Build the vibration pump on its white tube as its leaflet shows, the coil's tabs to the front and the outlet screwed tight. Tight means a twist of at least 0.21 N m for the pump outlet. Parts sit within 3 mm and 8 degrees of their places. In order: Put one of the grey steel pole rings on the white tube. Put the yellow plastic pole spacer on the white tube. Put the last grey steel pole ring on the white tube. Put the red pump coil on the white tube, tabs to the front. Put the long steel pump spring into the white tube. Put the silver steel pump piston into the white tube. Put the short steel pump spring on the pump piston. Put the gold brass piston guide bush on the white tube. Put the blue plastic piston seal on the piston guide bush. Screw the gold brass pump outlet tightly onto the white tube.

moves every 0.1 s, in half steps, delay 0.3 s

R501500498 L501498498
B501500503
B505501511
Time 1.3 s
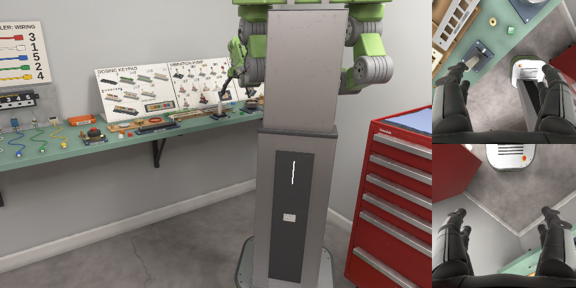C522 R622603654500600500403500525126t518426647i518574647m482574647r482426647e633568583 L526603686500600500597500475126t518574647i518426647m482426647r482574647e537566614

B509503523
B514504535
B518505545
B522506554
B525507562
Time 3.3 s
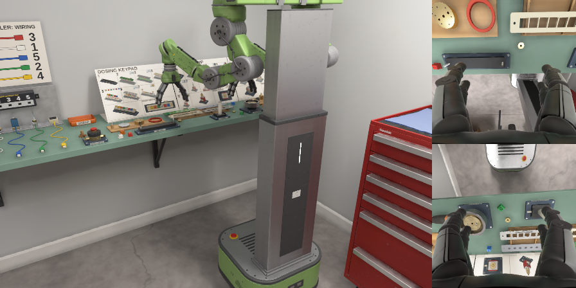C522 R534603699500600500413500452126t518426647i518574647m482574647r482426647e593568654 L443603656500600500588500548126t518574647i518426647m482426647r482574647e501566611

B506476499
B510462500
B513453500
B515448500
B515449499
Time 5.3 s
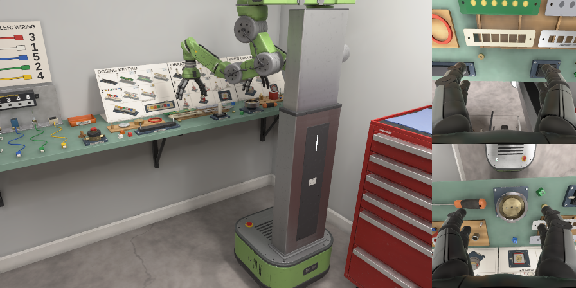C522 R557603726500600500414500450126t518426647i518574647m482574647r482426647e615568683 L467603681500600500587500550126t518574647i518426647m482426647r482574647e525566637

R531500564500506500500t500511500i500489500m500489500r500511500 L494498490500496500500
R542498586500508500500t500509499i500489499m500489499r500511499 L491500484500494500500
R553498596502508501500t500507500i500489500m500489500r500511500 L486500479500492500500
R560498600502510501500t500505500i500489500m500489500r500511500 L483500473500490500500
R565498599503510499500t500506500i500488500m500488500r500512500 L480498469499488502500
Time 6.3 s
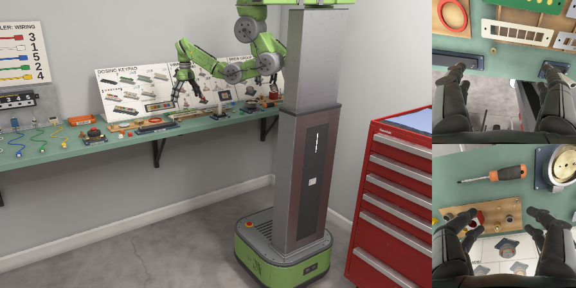C522 R578603763500600499408499461082t518448647i518545647m482545647r482455647e612566697 L460603672500600500579500561126t518574647i518426647m482426647r482574647e524566636

R592498574503510499500t500509500i500488500m500488500r500512500e522478548 L485498465499488502500e499502497
R590496569503510499500t500511500i500495500m500495500r500505500 L488498467500490500500e495506497
R583498556503508499500t500512500i500495500m500495500r500505500 L492500473500490500500
R569498544503506499500t500512500 L492498477499492502500
R550498529503506499500t500506499i500486497m500486497r500514497 L495498484
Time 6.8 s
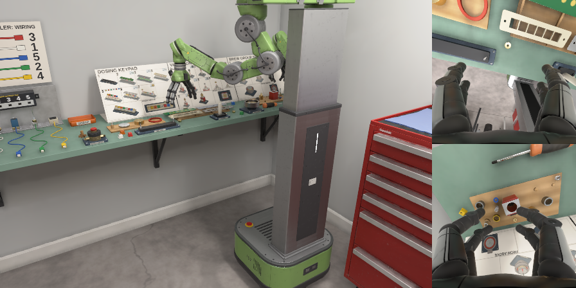C522 R604603787500600499404499471048t518463647i518527647m482527647r482473647e617561715 L455603661500600500571500570126t518574647i518426647m482426647r482574647e522566633

R532498517t500502500i500499500m500499500r500501500 L497500489498498499500
R515498506t500502500
R504498500
hold
hold
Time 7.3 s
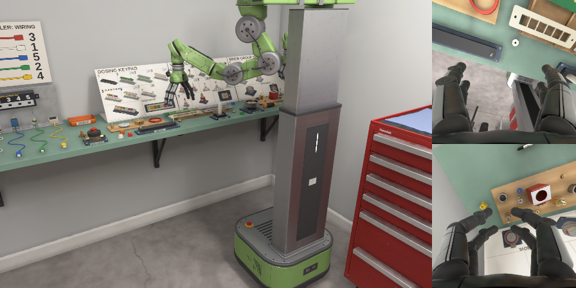C522 R616603795500600500403500474033t518474647i518522646m482522646r482478646e621560721 L454603658500600500568500573126t518574647i518426647m482426647r482574647e522566633

hold
hold
R502496496 L502498496
hold
hold
R501500498
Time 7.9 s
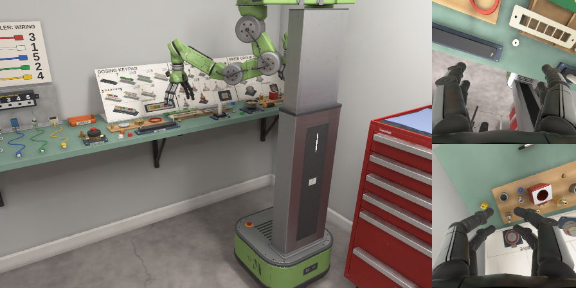C522 R616603795500600500403500474033t518475647i518525647m482525647r482475647e621560721 L454603658500600499568500573126t518574647i518426647m482426647r482574647e522566633

hold
R501502498
R502512496
R502528496
R502550496
R502568496
R502570496
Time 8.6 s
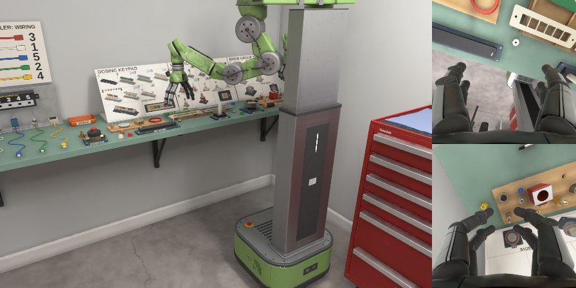C522 R616605795500600500403500474033t518475647i518525647m482525647r482475647e621562720 L454603658500600499568500573126t518574647i518426647m482426647r482574647e522566633

R502560496
R502542496
R501524498
R499510497
hold
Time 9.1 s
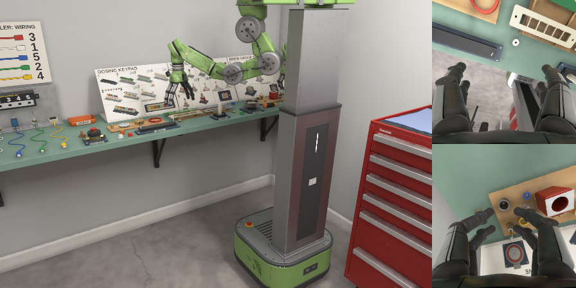C522 R616622794500600500403500474033t518475647i518525647m482525647r482475647e621571718 L454603658500600499568500573126t518574647i518426647m482426647r482574647e522566633

hold
hold
R501500498
hold
hold
hold
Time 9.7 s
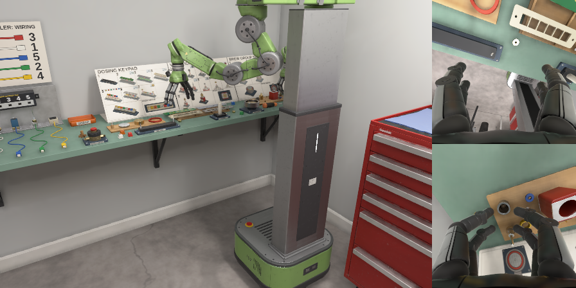C522 R616624794500600500403500474033t518475647i518525647m482525647r482475647e621572718 L454603658500600499568500573126t518574647i518426647m482426647r482574647e522566633

hold
R502504501
R501512503
R500520500
R501522498
R501518498
R501512498t500503500i500497500m500497500r500503500
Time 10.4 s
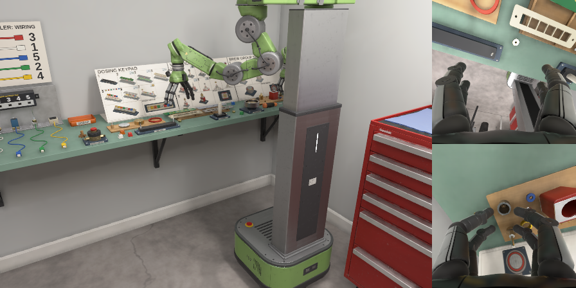C522 R616625795500600500403500474033t518475647i518525647m482525647r482475647e621573718 L454603658500600499568500573126t518574647i518426647m482426647r482574647e522566633

R501506498t500505500i500495500m500495500r500505500
Rt500505500i500495500m500495500r500505500
Rt500503499i500495498m500495498r500505498
R501496498t500506498i500491497m500491497r500509497
R501488498
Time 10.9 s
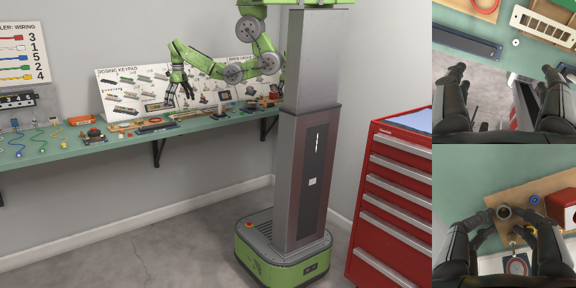C522 R616630795500600500403500474027t518479647i518522647m482522647r482478647e621575718 L454603658500600499568500573126t518574647i518426647m482426647r482574647e522566633

R501476498
R501456498i500492498
R499434497
R490412490500498500500m500499500r500501500
R473404479498494499500
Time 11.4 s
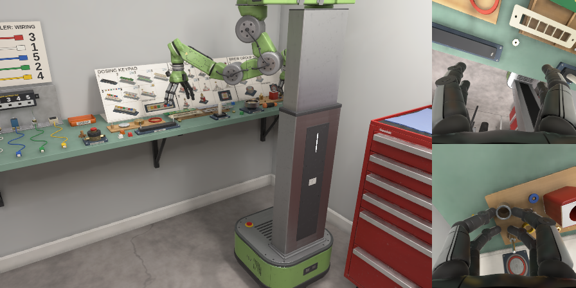C522 R616627795500600500403500474023t518480646i518520646m482513644r482487644e621574718 L454603658500600499568500573126t518574647i518426647m482426647r482574647e522566633

R444432456498486499500
R414470436498480499500
R400492424497476501500
R399496423497476501500
R401500426499476502500i500494499m500501501r500499501
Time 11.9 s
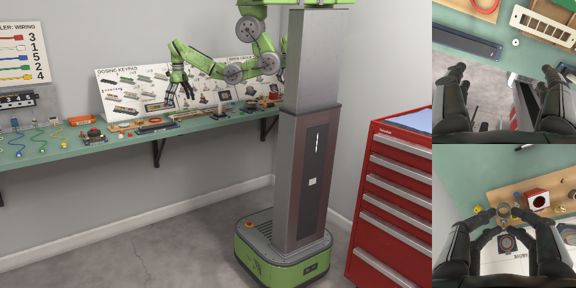C522 R607607788500600501405501468023t518480646i518519646m482512644r482488644e617566713 L454603658500600499568500573126t518574647i518426647m482426647r482574647e522566633

R406500429499476502500 L503498499
R420500439497480501500t500504499
R436500450497484501500t500503499i500495498m500502500r500498500
R455500465499490502500t500502500i500496499m500503501r500497501
R474500477499494502500i500497499m500504501r500496501
